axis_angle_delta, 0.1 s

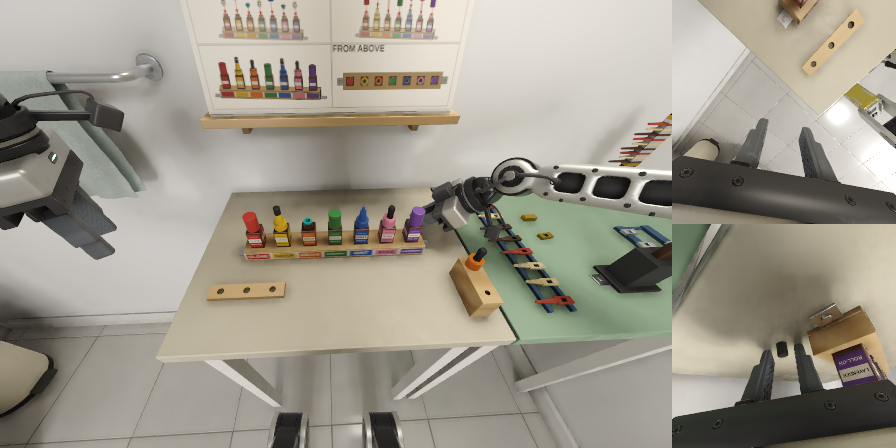R 506 -189 21, 30 57 -76, -89 46 0, 26. L 320 310 172, 0 0 -100, -84 -54 0, 39. Base. Head 0 45. Camera 121 0 393, 71 0 -71, 0 -100 0

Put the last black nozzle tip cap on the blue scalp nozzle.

right position: 0.1 0.0 -0.2; rotation: -0.44 -0.68 -0.59 0.1
left position: 0.0 0.0 0.0; gripper: 4.0
base: 0.0 0.0 0.0
